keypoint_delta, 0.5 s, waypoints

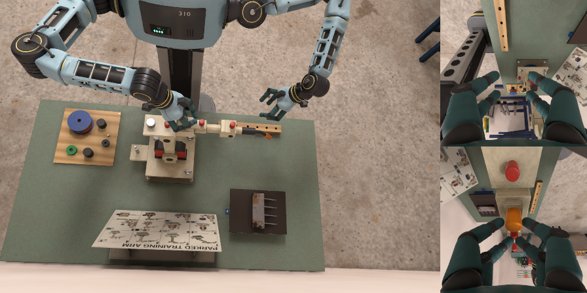R -4 879 394, 50 87 -1, 4 -1 100, 27, tips 19 -22 130, 19 21 131, -19 10 131, -19 -7 131. L 281 1005 509, -50 86 2, -5 0 -100, 44, tips 18 31 131, 19 -30 131, -19 -31 131, -19 30 131. Base. Camera 1325, 10 94 33, 99 -11 0

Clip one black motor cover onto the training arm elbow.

R477437501495503492495503509t500497501i500505500m500516500r500481500 L500500501500499495500500504t500500500i500500500m500500500r500500500
